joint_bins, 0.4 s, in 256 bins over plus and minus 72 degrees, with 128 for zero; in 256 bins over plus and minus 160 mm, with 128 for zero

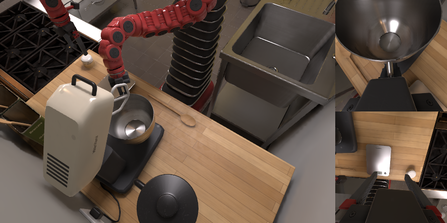R joints -52 34 33 5 -13 -38 -19, 655 -169 269, 0 0 -100, 0 -100 0, 80. L joints 17 17 -28 13 -63 -34 62, 700 120 133, 29 40 -87, 79 -61 -1, 10. Torso joints 825. Camera 953 555 890, -37 -31 -88, -58 81 -4

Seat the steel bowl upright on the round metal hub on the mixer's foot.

128 128 128 128 128 128 128 255 131 129 128 124 134 130 138 4 129
